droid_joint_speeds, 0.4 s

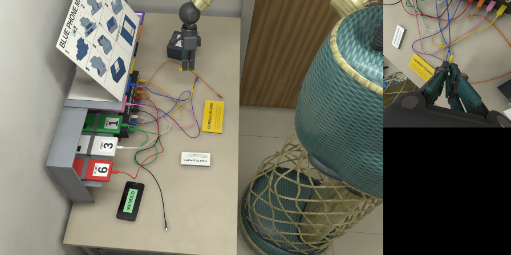R joints 109 35 48 106 -58 -44 11, 680 -73 163, -14 35 -93, 57 -74 -36, 6. Torso joints 818. Base. Camera 183 882 1396, 24 -47 -85, -89 -45 0

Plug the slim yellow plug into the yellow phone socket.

[-0.63, 0.23, 0.59, -0.47, 0.96, -0.34, -0.72, 1.00, 0.000, 0.000, 0.000, 0.000]
